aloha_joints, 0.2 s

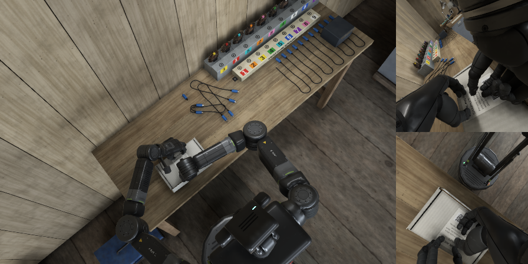R joints 75 15 -82 99 59 -93 -98, 480 -8 92, 79 -1 -62, -62 1 -79, 14, tips 15 30 124, 23 63 125, 6 56 123, -10 40 66, -22 39 60. L joints 79 18 -81 68 103 -61 -48, 535 -11 85, 0 0 -100, -2 100 0, 33, tips 15 -24 124, 24 -71 125, 6 -72 125, -10 -40 64, -21 -39 58. Torso joints 285. Base. Camera 28 109 1484, 35 -17 -92, -61 -79 -9
[1.376, 0.320, -1.422, 1.180, 1.795, -1.073, -0.833, 0.34, 0.015, -0.024, 0.124, 0.024, -0.071, 0.125, 0.006, -0.072, 0.125, -0.010, -0.040, 0.064, -0.021, -0.039, 0.058, 1.316, 0.261, -1.438, 1.732, 1.031, -1.632, -1.705, 0.15, 0.015, 0.030, 0.124, 0.023, 0.063, 0.125, 0.006, 0.056, 0.123, -0.010, 0.040, 0.066, -0.022, 0.039, 0.060, 0.285, 0.000, 0.000, 0.000]

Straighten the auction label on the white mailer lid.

[1.371, 0.320, -1.425, 1.177, 1.793, -1.072, -0.837, 0.48, 0.014, -0.016, 0.125, 0.024, -0.077, 0.126, 0.006, -0.076, 0.126, -0.010, -0.040, 0.066, -0.021, -0.039, 0.059, 1.302, 0.268, -1.451, 1.802, 1.021, -1.657, -1.647, 0.25, 0.015, 0.030, 0.124, 0.024, 0.065, 0.125, 0.007, 0.073, 0.128, -0.010, 0.040, 0.066, -0.022, 0.039, 0.060, 0.285, 0.000, 0.000, 0.000]
